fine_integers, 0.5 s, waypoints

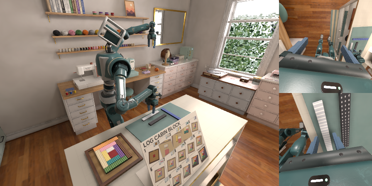R 259 -373 918, 0 0 -100, 28 -96 0, 46. L 513 117 1385, 0 0 -100, 0 -100 0, 110. Base. Camera -212 -1173 1555, 37 81 -45, 91 -41 0
25915,-37275,91814,-31075,-4414,-83,4578,51303,11703,138529,31413,-1,18,11000,0,0,0

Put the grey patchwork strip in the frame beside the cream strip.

25658,-37280,88123,-31057,-4522,-64,4578,51300,11704,138533,31412,4,19,11000,23,-1,0
